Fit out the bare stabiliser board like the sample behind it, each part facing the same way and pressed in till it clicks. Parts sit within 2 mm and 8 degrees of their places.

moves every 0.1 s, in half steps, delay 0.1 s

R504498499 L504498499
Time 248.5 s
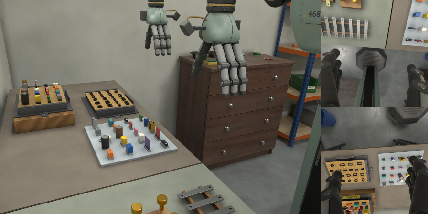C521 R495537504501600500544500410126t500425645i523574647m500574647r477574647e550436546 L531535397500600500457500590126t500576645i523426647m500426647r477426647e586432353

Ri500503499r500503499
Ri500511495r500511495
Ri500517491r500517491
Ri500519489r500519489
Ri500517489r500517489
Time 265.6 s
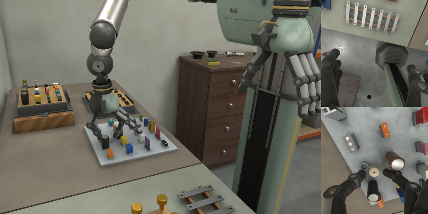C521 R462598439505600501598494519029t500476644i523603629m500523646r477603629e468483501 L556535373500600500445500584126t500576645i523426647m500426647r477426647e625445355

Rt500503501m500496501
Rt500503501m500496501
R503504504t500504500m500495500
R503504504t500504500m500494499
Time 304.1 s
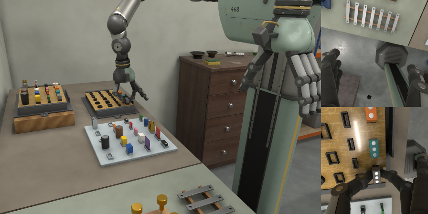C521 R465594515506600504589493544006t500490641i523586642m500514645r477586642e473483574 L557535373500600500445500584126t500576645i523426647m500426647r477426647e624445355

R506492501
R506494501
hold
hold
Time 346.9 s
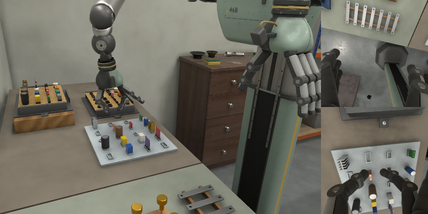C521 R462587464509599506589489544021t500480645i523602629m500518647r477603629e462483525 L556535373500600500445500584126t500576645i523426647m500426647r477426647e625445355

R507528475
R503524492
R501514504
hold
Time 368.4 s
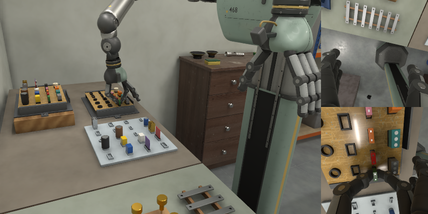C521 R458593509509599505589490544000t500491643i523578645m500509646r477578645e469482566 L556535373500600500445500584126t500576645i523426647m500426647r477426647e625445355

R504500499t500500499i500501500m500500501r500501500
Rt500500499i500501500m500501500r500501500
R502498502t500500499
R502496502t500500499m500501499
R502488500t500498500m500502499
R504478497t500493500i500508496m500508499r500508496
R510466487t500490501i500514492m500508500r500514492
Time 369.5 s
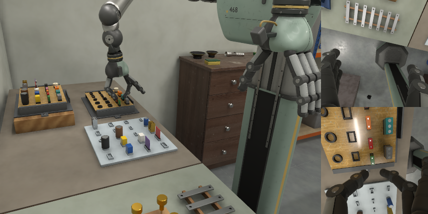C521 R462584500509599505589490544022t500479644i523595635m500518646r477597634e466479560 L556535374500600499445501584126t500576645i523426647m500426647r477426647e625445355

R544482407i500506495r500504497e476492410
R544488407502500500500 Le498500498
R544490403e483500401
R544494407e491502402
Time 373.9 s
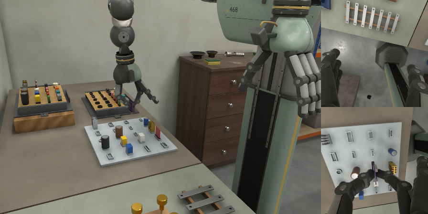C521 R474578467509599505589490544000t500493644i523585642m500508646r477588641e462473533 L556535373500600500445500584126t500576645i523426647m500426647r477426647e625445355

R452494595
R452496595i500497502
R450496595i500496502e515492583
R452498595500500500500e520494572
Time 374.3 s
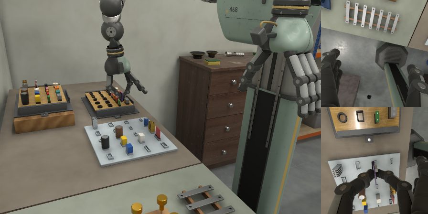C521 R463577487509599505589490544000t500493644i523584643m500508646r477588641e464472552 L556535373500600500445500584126t500576645i523426647m500426647r477426647e625445355

R452500595i500499500e521498570
R450502595i500499500
R450502593i500498501
R450506595
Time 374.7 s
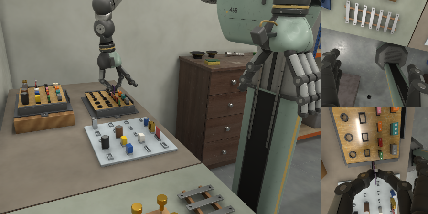C521 R451577508509599506589489544000t500493644i523581644m500508646r477588641e469473568 L556535373500600500445500584126t500576645i523426647m500426647r477426647e625445355

R450506593
R450508595
R452510593e519504534
R452512593e513504522
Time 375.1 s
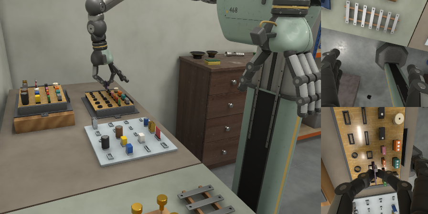C521 R439579528510599506589489544000t500493644i523579645m500508646r477588641e474475577 L556535373500600500445500584126t500576645i523426647m500426647r477426647e625445355

R455514585500500502500e510508517
R465520569e503504506
R475524552e498506500
R486522528e495510495
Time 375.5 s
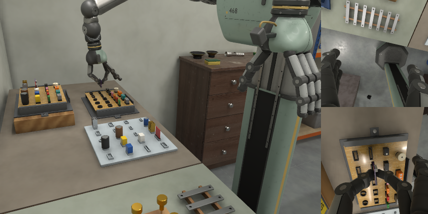C521 R430583545510599506589489544000t500493644i523579645m500508645r477588641e476476580 L556534373500600499445501584126t500576645i523426647m500426647r477426647e625444355

R497522510e495516495
R500510500
R502502500
hold
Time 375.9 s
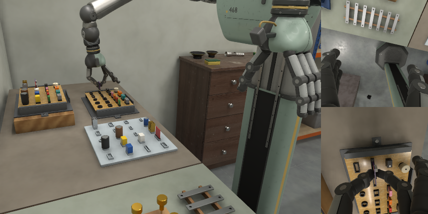C521 R428587547509599506589489544000t500493644i523579645m500508645r477588641e475478579 L556535373500600500445501584126t500576645i523426647m500426647r477426647e625445355

hold
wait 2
R504496497
hold
hold
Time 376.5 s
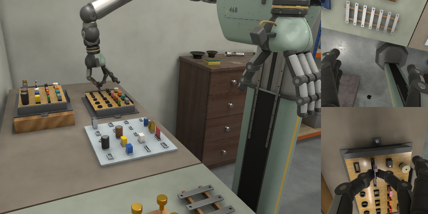C521 R429587547509599506589489544000t500493644i523579645m500508645r477588641e475478579 L556535373500600500445501584126t500576645i523426647m500426647r477426647e625445355

hold
R502504500
R502510500
R502512500
R502510500
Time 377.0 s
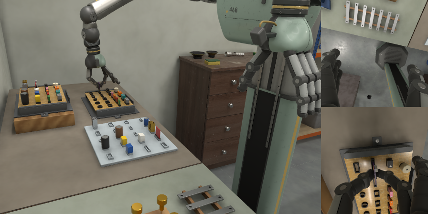C521 R429589547509599506589489544000t500493644i523579645m500508646r477588641e475479579 L556535373500600500445501584126t500576645i523426647m500426647r477426647e625445355

R502506500
hold
hold
hold
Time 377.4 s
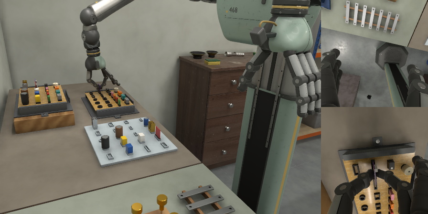C521 R429590547509599506589489544000t500493644i523579645m500508646r477588641e475479578 L556535373500600499445501584126t500576645i523426647m500426647r477426647e625445355

R502508500
R502516500
R502518500
R502520500t500519490m500467479e497520494
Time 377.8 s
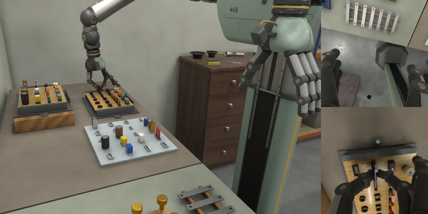C521 R429591547509599506589489544000t500494643i523579645m500509645r477588641e474479578 L557535373500600500445500584126t500576645i523426647m500426647r477426647e625445355

R502508500t500519489m500467480e502518502
R504494501
R504494499
R502494500
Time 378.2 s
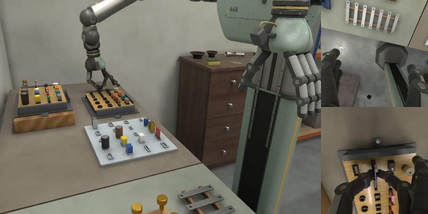C521 R429591547510599506589489544000t500494643i523579645m500509646r477588641e475481579 L556535373500600500445501584126t500576645i523426647m500426647r477426647e625445355

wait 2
R502496498t500515492m500474486
R502498498t500505497m500491496
Rt500499500m500501500
hold
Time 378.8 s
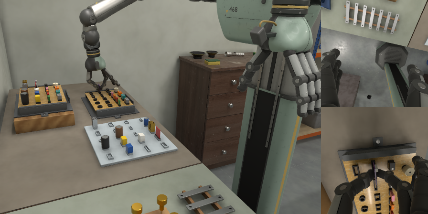C521 R429591547509599506589489544000t500493643i523579645m500510646r477588641e475481579 L556535373500600499445501584126t500576645i523426647m500426647r477426647e625445355

R502496500t500499500
R504494499m500500499
R504486499t500497500m500502500
R504476499t500491500i500508496m500506499r500505497
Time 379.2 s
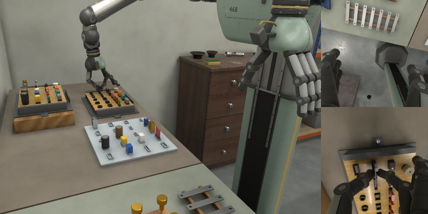C521 R429590546509599506589489544003t500491644i523579645m500512646r477588641e475481579 L556535373500600500445501584126t500576645i523426647m500426647r477426647e625445355

R507462495t500489501i500514492m500509500r500507495
R514452486i500514492m500506500r500506496
R533456459t500494501i500512492m500503501r500510492
R552470435i500509493
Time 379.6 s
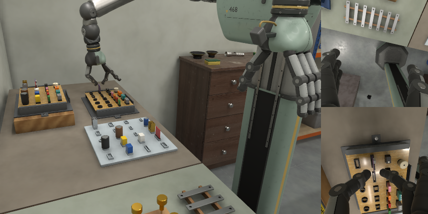C521 R430582544509599506589489544020t500482644i523592638m500519646r477594637e477478582 L556535373500600499445501584126t500576645i523426647m500426647r477426647e625445355

R562480419r500507494
R563486415500500498500i500504497r500504496
R565490411e480492468
R565492413i500504497e477492461
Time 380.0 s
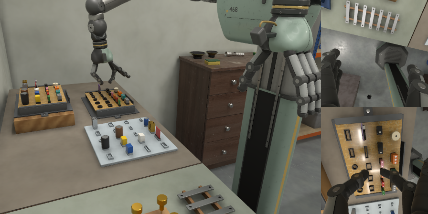C521 R443578527509599506589489544022t500480645i523597634m500519647r477601630e475477578 L556535373500600500445501584126t500576645i523426647m500426647r477426647e625445355

R567494413i500504496e474492457
R565496415
R565498413i500503497
R565500413
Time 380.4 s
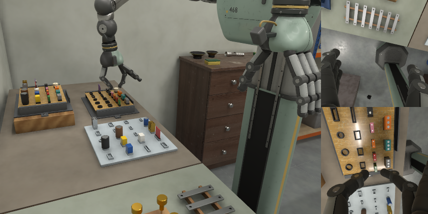C521 R458577508509599506589490544022t500480645i523599633m500519647r477602629e469477568 L556535373500600499445501584126t500576645i523426647m500426647r477426647e625445355

R563502415e471484421
R563502413
R563500413500500500500
R567504413
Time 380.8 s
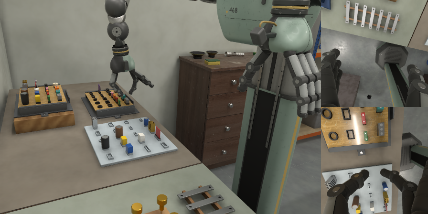C521 R471578489509599505589490544022t500480645i523599632m500519647r477602629e464475551 L556535373500600500445501584126t500576645i523426647m500426647r477426647e625445355

R565506413i500504496
R563508415e491508402
R561510415e499508397
R562510417500500500500e503512399
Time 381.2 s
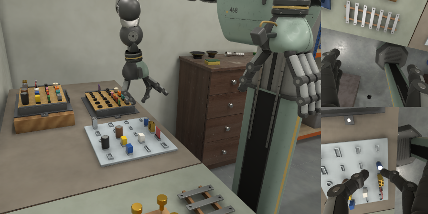C521 R486580471509599505589489544022t500480645i523599632m500519647r477602629e462477529 L556535373500600500445501584126t500576645i523426647m500426647r477426647e625445355

R562514417e511516398
R557518424
R548522435
R534526453
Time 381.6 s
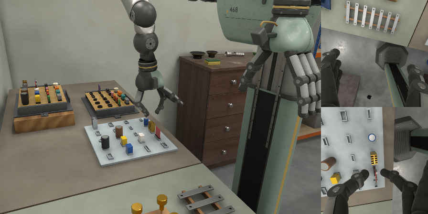C521 R499583453510599506589489544022t500480645i523599632m500519647r477602629e465481509 L556535373500600500445500584126t500576645i523426647m500426647r477426647e625445355

R519526473
R507524493
R501512504
R501504504
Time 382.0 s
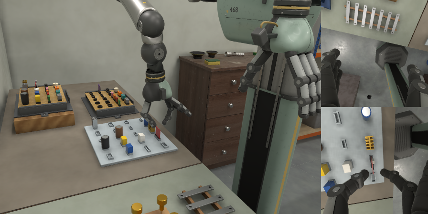C521 R503588448510599505589489544022t500480645i523599632m500519647r477602629e466485505 L556535373500600500445500584126t500576645i523426647m500426647r477426647e625445355

hold
hold
hold
hold
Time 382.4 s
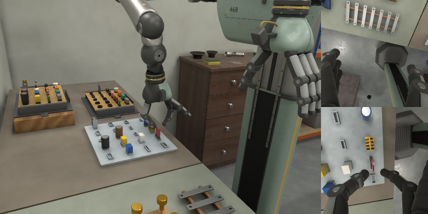C521 R503589448510599505589489544022t500480645i523599632m500519647r477602629e466485505 L556535373500600500445500584126t500576645i523426647m500426647r477426647e625445355

R499498504
R499500506
hold
hold
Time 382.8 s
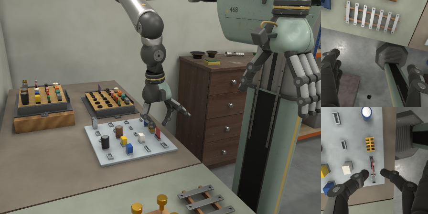C521 R503589448510599505589489544022t500480645i523599632m500519647r477602629e466485505 L556535373500600500445500584126t500576645i523426647m500426647r477426647e625445355

R500498502
hold
R500506502t500503500i500503497m500496500
R500520502t500505500m500495500
R500528502m500495500
R500528502t500505500m500495500
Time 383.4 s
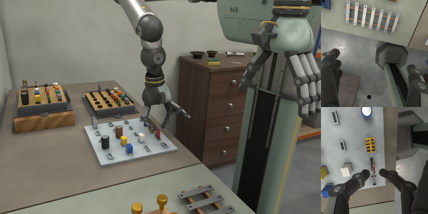C521 R502593448510599505589489544014t500483645i523599633m500515647r477602629e467487505 L556535373500600500445500584126t500576645i523426647m500426647r477426647e625445355

R500520502t500505500m500495500
R500510502t500505500m500495500
Rt500505500m500495500
Rt500505500m500495500
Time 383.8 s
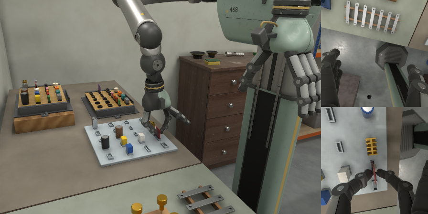C521 R502596448510599505589489544004t500488645i523599633m500510647r477602629e467489504 L556535373500600500445500584126t500576645i523426647m500426647r477426647e625445355

Rt500505500m500494500
Rt500503498m500493497
Rt500511494i500501499m500481489r500497503
R501494504t500519489i500498501m500470480r500495504
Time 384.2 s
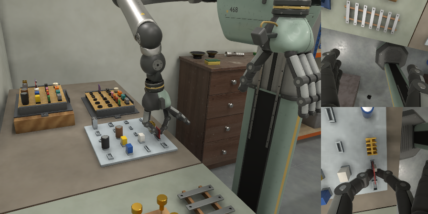C521 R502595448510599505589489544000t500490645i523598633m500507647r477602630e467489504 L556535373500600500445500584126t500576645i523426647m500426647r477426647e625445355

R501484504t500522487i500495504m500467478r500494505
R501466504t500522488i500495504r500494505
R499450506i500496503r500494505
R487442522r500493505
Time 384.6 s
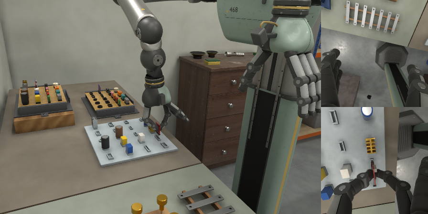C521 R502589448510599505589489544000t500491644i523592638m500507646r477595635e466485506 L556535373500600500445500584126t500576645i523426647m500426647r477426647e625445355

R468444549i500498501r500493504
R451456571i500498501r500493504e482462577 Le494500501
R440466584r500493504
R437476589i500497502r500493504
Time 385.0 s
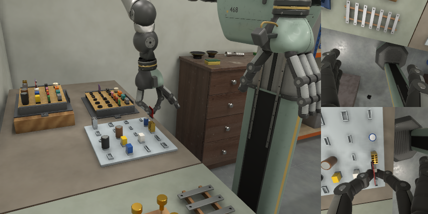C521 R492579462509599505589490544000t500491644i523589640m500507646r477587640e462477522 L556535373500600500445500584126t500576645i523426647m500426647r477426647e625445355

R437484589i500496503r500493504
R437488591r500493503
R437490589i500499500
R437494589i500502498e513490587
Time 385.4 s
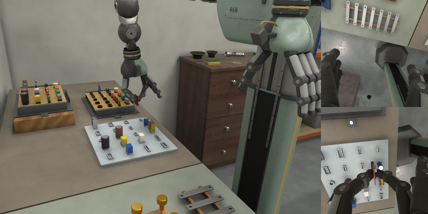C521 R477577480509599505589489544000t500491644i523586642m500507646r477579645e463475544 L556535373500600500445500584126t500576645i523426647m500426647r477426647e625445355

R435498589e517492583
R435500589500500500500e520496578
R435500589e523502570
R433502589e523502566
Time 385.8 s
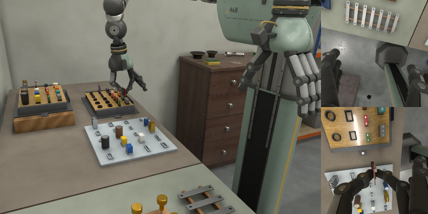C521 R462577500510599505589489544000t500491644i523583643m500507646r477578645e467474562 L556535373500600500445500584126t500576645i523426647m500426647r477426647e625445355

R437506587e521504556
R435508589e521502550
R435512589e519504540
R437514587
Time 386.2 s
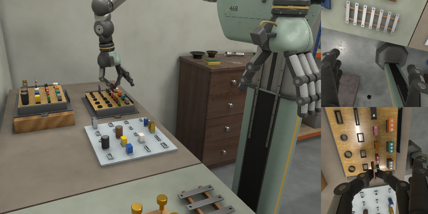C521 R448579518510599506589489544000t500491644i523583643m500507646r477578645e472475573 L556535373500600500445501584126t500576645i523426647m500426647r477426647e625444355

R438516583500500502500
R447518572
R459524560
R473526540
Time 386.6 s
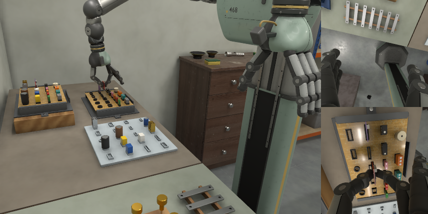C521 R436583534510599506589488544000t500491644i523583643m500507646r477578645e474477577 L556535373500600500445501584126t500576645i523426647m500426647r477426647e625445355

R488524518
R500516502
R504506497
hold
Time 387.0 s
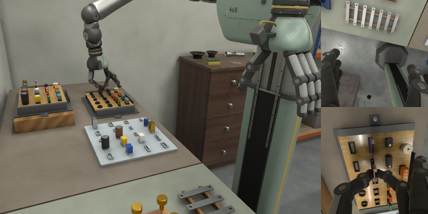C521 R434587536510599506589489544000t500491644i523583643m500507646r477578645e474479577 L556535373500600500445501584126t500576645i523426647m500426647r477426647e625445355

R502498500
hold
R502500500
R504506499
R504510499
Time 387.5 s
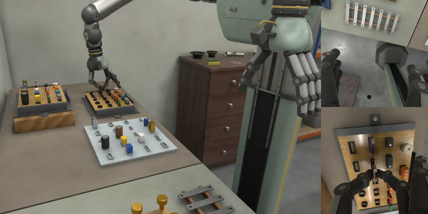C521 R434588536510599506589489544000t500491644i523583643m500507646r477578645e474479577 L556535373500600500445501584126t500576645i523426647m500426647r477426647e625445355

R504512501
R502510500
hold
hold
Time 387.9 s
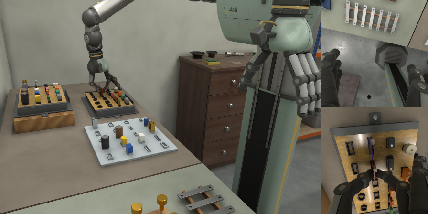C521 R434590536510599506589489544000t500492644i523583643m500507646r477578645e473480576 L556535373500600500445501584126t500576645i523426647m500426647r477426647e625445355

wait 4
R504498499
hold
hold
R502506500
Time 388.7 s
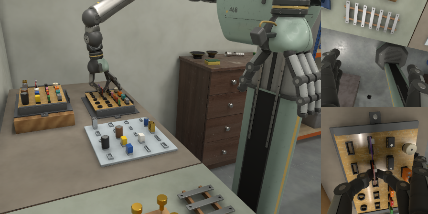C521 R435590536510599506589489544000t500491644i523583643m500507646r477578645e473480576 L556535373500600500445501584126t500576645i523426647m500426647r477426647e625445355

R502516500
R502520500
R502522500
R504510499
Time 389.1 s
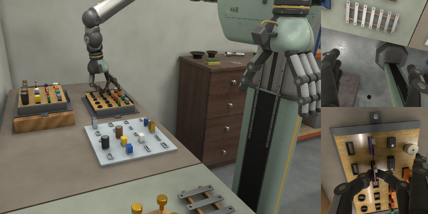C521 R434591536509599506589489544000t500493643i523583643m500508646r477578645e473480575 L557535373500600500445500584126t500576645i523426647m500426647r477426647e625445355

R504496501
R504494499
hold
hold
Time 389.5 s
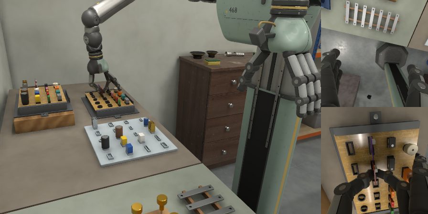C521 R434591536510599506589488544000t500492643i523583643m500508646r477578645e473480576 L556535373500600499445501584126t500576645i523426647m500426647r477426647e625445355

R504496499
Rt500516492i500504497m500474485
R504498499t500506497i500502499m500491496
Rt500499500i500501500m500501500
R504500499
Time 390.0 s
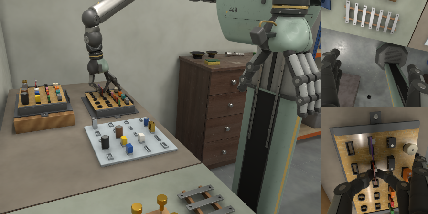C521 R434591536510599506589489544000t500491644i523584643m500509646r477578645e473480576 L556535373500600499445501584126t500576645i523426647m500426647r477426647e625445355

Rt500499500
R504498499m500500499
R502494500t500497500i500503498m500503500r500505498
R502486500t500492500i500508495m500508500r500511495
